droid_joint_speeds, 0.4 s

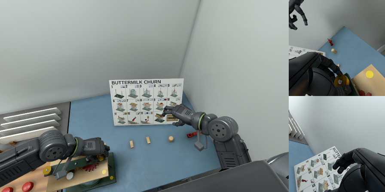R joints -27 12 15 141 54 -63 -35, 365 -189 307, 35 24 -91, 75 52 42, 42, tips 13 12 105, 20 67 106, 5 66 105, -8 34 55, -18 33 50. L joints 40 60 -77 126 69 -46 -28, 317 116 224, 0 1 -100, -5 100 1, 18, tips 21 -23 104, 20 -57 105, 3 -52 104, -8 -34 51, -17 -33 46. Torso joints 925. Base. Camera 127 -18 808, 60 -15 -79, -25 -97 0

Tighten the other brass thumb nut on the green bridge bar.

[0.01, 0.00, 0.00, -0.01, 0.00, 0.00, 0.00, 0.48, 0.000, 0.000, 0.000, 0.000, 0.000, 0.000, 0.000, 0.000, 0.000, 0.000, 0.000, 0.000, 0.000, 0.000, 0.000, 0.01, 0.00, 0.00, -0.03, 0.06, 0.01, -0.09, 0.95, -0.014, 0.016, 0.010, 0.002, -0.010, 0.005, 0.002, -0.009, 0.006, 0.000, -0.002, -0.006, -0.001, -0.003, -0.004, 0.000, 0.000, 0.000, 0.000]
